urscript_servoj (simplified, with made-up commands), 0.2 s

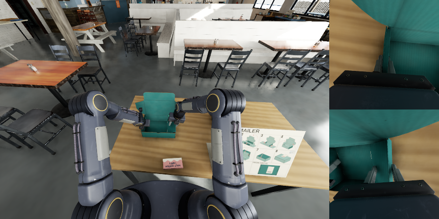R joints -18 53 -10 87 -4 35 16, 552 -64 63, 13 19 -97, -3 -98 -20, 43. L joints -3 52 -1 99 -83 17 75, 575 161 20, 44 -2 -90, -3 -100 1, 9. Torso joints 509. Base. Head 0 46. Camera 51 0 744, 70 0 -72, 0 -100 0
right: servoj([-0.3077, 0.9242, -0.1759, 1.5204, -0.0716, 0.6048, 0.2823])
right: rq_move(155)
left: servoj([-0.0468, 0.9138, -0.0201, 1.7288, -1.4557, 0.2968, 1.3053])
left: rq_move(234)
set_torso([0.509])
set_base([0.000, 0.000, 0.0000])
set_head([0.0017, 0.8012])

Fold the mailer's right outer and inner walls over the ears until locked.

right: servoj([-0.3953, 0.9467, -0.2622, 1.5496, -0.1173, 0.5256, 0.3575])
right: rq_move(179)
left: servoj([-0.0781, 0.9404, -0.0761, 1.7195, -1.5732, 0.2511, 1.4370])
left: rq_move(255)
set_torso([0.507])
set_base([0.000, 0.000, 0.0001])
set_head([0.0032, 0.8006])
